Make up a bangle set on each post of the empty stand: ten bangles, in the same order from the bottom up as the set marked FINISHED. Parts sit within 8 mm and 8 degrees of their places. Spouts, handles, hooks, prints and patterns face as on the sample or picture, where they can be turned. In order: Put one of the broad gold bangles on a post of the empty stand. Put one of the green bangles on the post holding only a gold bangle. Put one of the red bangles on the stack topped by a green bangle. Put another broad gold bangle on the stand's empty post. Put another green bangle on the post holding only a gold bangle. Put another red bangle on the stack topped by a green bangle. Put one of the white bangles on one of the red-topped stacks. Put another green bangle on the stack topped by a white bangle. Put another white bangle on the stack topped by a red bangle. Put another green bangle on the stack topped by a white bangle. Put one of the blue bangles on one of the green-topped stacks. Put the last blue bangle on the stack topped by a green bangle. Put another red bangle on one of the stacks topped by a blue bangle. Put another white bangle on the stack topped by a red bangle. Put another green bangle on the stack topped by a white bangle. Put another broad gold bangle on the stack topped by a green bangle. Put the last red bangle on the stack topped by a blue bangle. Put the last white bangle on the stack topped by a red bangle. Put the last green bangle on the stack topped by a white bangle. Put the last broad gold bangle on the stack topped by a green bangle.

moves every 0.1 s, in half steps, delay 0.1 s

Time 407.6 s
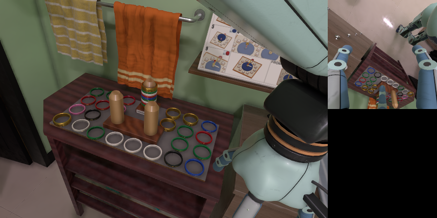C538 R537575291500600500402500522142t500418647i571541647m429541647e461481261

hold
B503501499
B511504497
B522509493
B533513490
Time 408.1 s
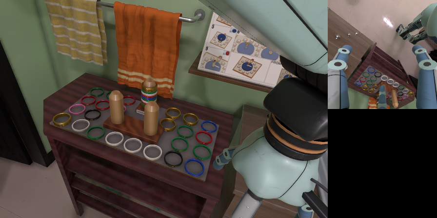C538 R537575294500600500403500523142t500418647i571541647m429541647e460481265

B542516487
B550519484
B555521483
B559522482
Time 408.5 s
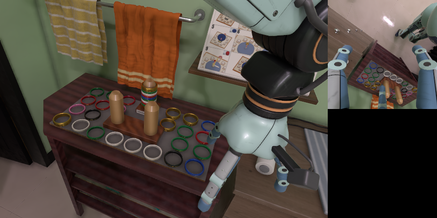C538 R536575312500600500404500527142t500418647i571541647m429541647e458481287

B561523481
B560523481
B557522482
B553520483
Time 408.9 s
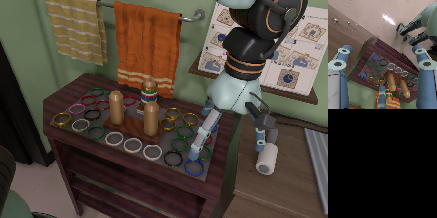C538 R535575336500600500406500533142t500418647i571541647m429541647e457481313

B547518485
B539515488
B529511491
B519507494
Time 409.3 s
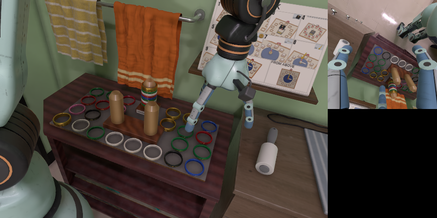C538 R536576350500600500407500536142t500418647i571541647m429541647e457481329

hold
hold
hold
hold
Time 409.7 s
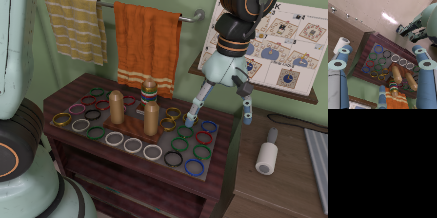C538 R537575351500600500407500537142t500418647i571541647m429541647e457481334

hold
hold
hold
hold
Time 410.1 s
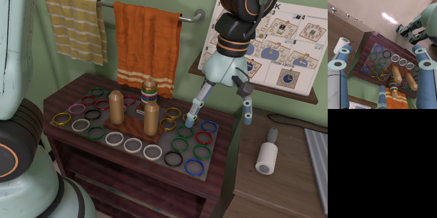C538 R537575352500600500407500537142t500418647i571541647m429541647e457481333

R493504516t500511500i491495500m509495500
R486510534500498500500t500512500i490494500m510494500
R478530556500492500500t500511499i491495499m509495499
R474552572500484500500t500507499i491495499m509495499
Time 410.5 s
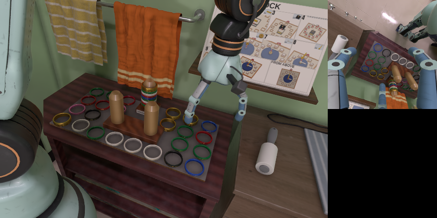C538 R534579359500600500406500534124t500430647i561535647m439535647e457481335

R474564580500478500500t500506500i490495500m510495500
R474568580500478500500t500505500i489494500m511494500
R474570580503476501500t500506500i489494500m511494500
R474570577503474501500t500507500i496497500m504497500
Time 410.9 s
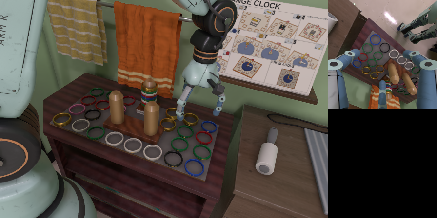C538 R528593376500600499402500518100t500438646i548528647m452528647e462485342

R477574577502474499500t500508500i496497500m504497500
R481574575502474499500t500508500i497498500m503498500
R482574574503472501500t500499500i496498500m504498500
R483574576503472501500t500510499i481489497m519489497
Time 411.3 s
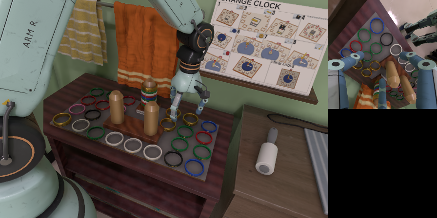C538 R523610393500600500400500497088t500446647i544525647m456525647e469491353

R485576575502472499500t500503500i499500500m501500500
R485576575502474499500t500503500
R488578576502474499500
R491578574502476499500
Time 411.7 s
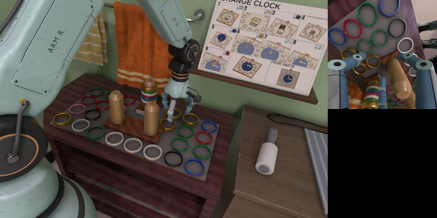C538 R520626409500600500403500477082t500450646i542524647m458524647e475502366

R494580574500478500500
R496576570502480499500
R497564556503484501500
R500546538503490501500
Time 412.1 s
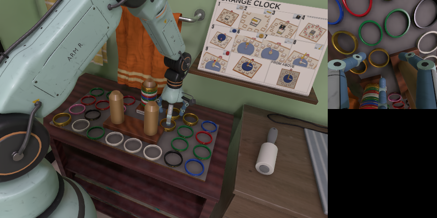C538 R518643424500600499407500463084t500450646i543525647m457525647e480516379

R501526521
R501514509
hold
hold
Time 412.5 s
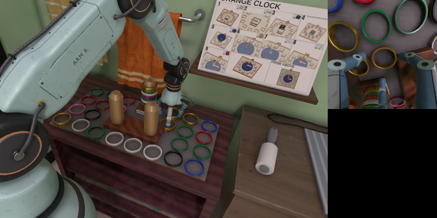C538 R518647427500600500408500461084t500450646i543525647m457525647e481520381

hold
hold
R498516497
R496532493t500501500i500499500m500499500
R497534495t500504500i495497500m505497500
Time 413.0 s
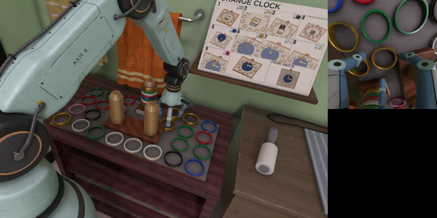C538 R518649426500600500408500461084t500450646i543525647m457525647e481522382

R499526498t500505500i496497500m504497500
R499522498499498498500t500505500i496498500m504498500
R500518500t500505500i496498500m504498500
R500510500500500500500t500505500i496498500m504498500
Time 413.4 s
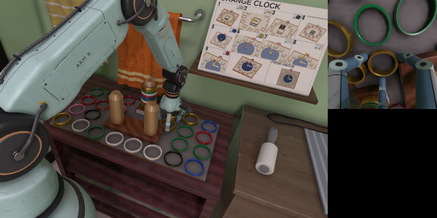C538 R518655426500600500408500460074t500455646i539522647m461522647e482525383

Rt500501500i497498500m503498500
Rt500504499i493496499m506496499
R500498500t500507499i489494498m511494498
R500480500t500508499m512494498
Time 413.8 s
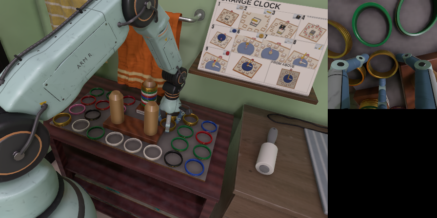C538 R518655426500600500408500461069t500458646i537521647m463521647e482525383

R500456500500504500500
R500426500500518500500i489494498
R500404500500530500500
R500398500500536500500
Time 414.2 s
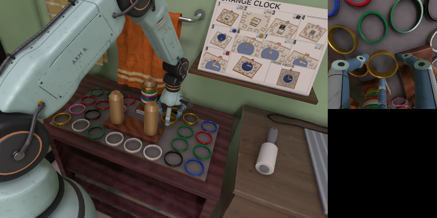C538 R518644426500600500405500469068t500458647i537521647m463521647e480519380

R499404498498538501500
R494410494498538501500
R488414491500538500500
R477420481500538500500
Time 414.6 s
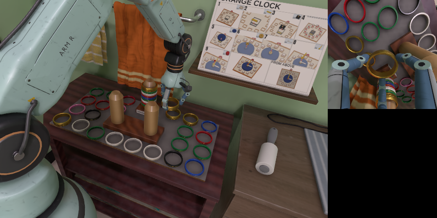C538 R517620425501600500400501501068t500458647i537521647m463521647e472504371

R464428473498536501500
R448446457498536501500
R434466447500536500500
R439488451501528502500
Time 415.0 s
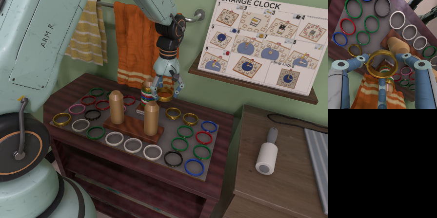C538 R506608416501600500404501529068t500458647i537521647m463521647e462492361

R453506461499518503500
R473514479498510501500
R490510492
hold
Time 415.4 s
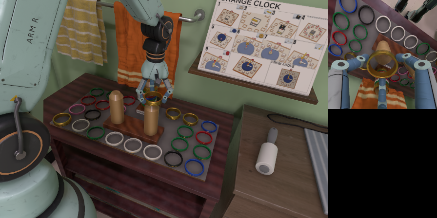C538 R499610410501600500407500538068t500458647i537521647m463521647e459490357

hold
R500500500
hold
R500502500
R498512501
R498524501
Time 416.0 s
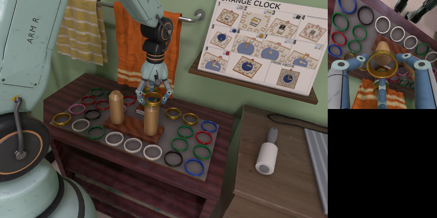C538 R499610410500600500407500537068t500458647i537521647m463521647e459490358

R501544502
R500564500
R500574500
R500574500
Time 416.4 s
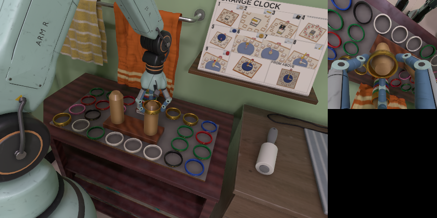C538 R499624410500600500407500537068t500458647i537521647m463521647e464495364

R500568500
R500560500
R500542500
R500526500t500505499i492496498m508496498
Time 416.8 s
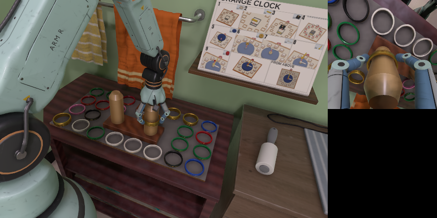C538 R499636410500600500407500537068t500458647i537521647m463521647e468501370

R500512500t500502500i497499500m503499500
R500506500t500499500i501501500m499501500
Rt500497500i503502500m497502500
Rt500495500i504502500m496502500
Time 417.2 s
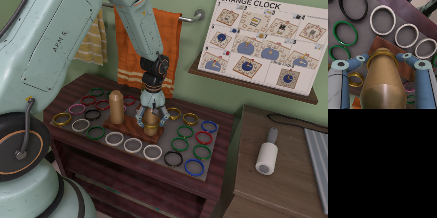C538 R499639410500600500407500537072t500456647i539522647m462522647e469503372

Rt500493500i506503500m494503500
Rt500495500i504503500m496503500
hold
R500496500m499501500
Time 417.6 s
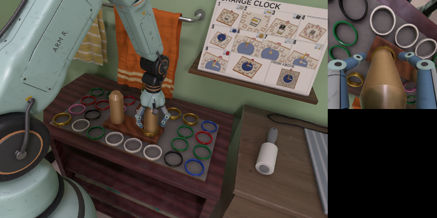C538 R499638410500600500407500537084t500450647i543525647m457525647e469503372

R500480500
R500458500500504500500
R499428498500514500500
R502404499500526500500
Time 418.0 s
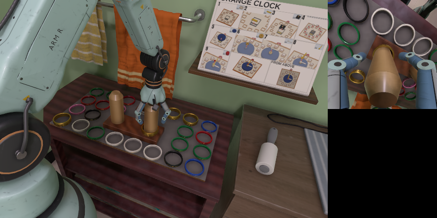C538 R499629410500600500409500542084t500450647i543525647m457525647e466498367

R517398501498534501500
R537412503499536503500
R561440504501538502500
R581470506500538500500t500501500i499499500m501499500
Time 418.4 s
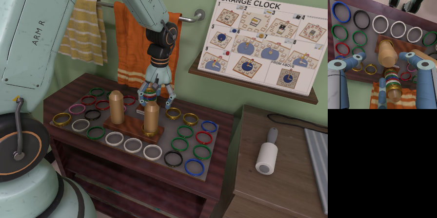C538 R506611411500600501424499565084t500450647i543525647m457525647e463492359

R591502510498538501500t500505500i494497500m505497500
R586526510498538501500t500501500i499500500m501500500
R577548511500538500500i500500499m500500499
R566562511501538497500i502501500m499501500
